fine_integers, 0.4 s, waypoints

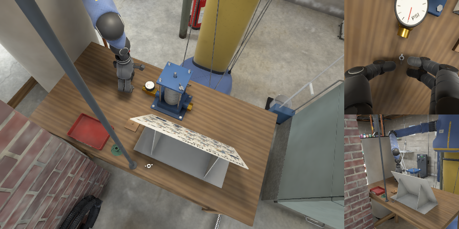R 704 -298 54, -1 0 -100, 97 24 -1, 24, tips 0 -24 158, 15 22 160, -15 22 160. Base. Camera 1148 64 900, -40 -11 -91, -39 92 6
70383,-29811,5372,-19369,-24649,88,2414,0,-2444,15841,1517,2212,15995,-1517,2228,15984,0,0,0

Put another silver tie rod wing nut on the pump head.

70357,-29788,-74,-19409,-24727,-37,2463,0,-2486,15840,1517,2238,16008,-1517,2255,15997,-2,-2,3
